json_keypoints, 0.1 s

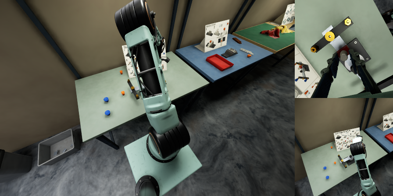R 508 -237 145, 0 -1 -100, -93 37 0, 32. Base. Head -27 55. Camera -16 102 719, 51 -26 -82, -46 -89 0
{"arm": {"points": [508.0, -236.2, 264.7, 532.5, -246.7, 144.8, 484.0, -227.1, 144.5]}, "base": [0.0, 0.0, 0.000], "head": [-0.474, 0.960]}

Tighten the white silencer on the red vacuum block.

{"arm": {"points": [508.4, -236.7, 264.8, 534.0, -235.3, 144.7, 481.8, -238.9, 144.9]}, "base": [0.2, 0.2, 0.000], "head": [-0.473, 0.960]}
